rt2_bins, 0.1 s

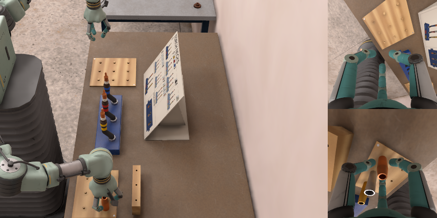R 486 -413 53, 0 0 -100, -100 0 0, 37, tips 0 -26 146, 23 13 146, -23 13 147. L 413 327 245, 0 0 -100, 100 0 0, 35, tips 0 26 146, 22 -13 146, -22 -13 146. Base. Camera 627 -1221 1375, 5 69 -72, 100 -3 3

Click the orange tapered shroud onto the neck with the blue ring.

0 128 129 128 128 128 128 196 128 130 128 125 127 128 131 126 128 128 128 128 128 128 128 191 128 128 128 128 128 128 128 128 128 128 128 128
